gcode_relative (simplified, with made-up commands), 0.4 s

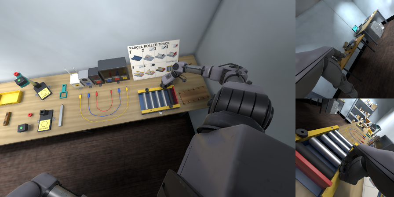R 282 -516 77, -1 0 -100, 65 76 0, 21, tips 15 28 124, 22 62 125, 5 64 126, -11 40 64, -27 38 58. L 436 496 297, -26 37 -89, 11 -91 -41, 96, tips 15 12 123, 26 -105 124, 5 -106 125, -16 -106 122, -40 -102 103. Base. Head -60 68. Camera 188 -49 924, 19 -32 -93, -87 -50 0

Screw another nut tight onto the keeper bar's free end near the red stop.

T1 G91 G1 X-0.4 Y-0.8 Z-1.5 A-0.6 B0.4 C-27.3 S5.0
T1 M100 (thumb) 0.2 3.1 -1.3
T1 M100 (index) 0.0 -2.8 -1.6
T1 M100 (middle) 0.0 -2.9 -1.2
T1 M100 (ring) -0.1 0.0 -2.8
T1 M100 (little) -0.1 0.0 -3.1
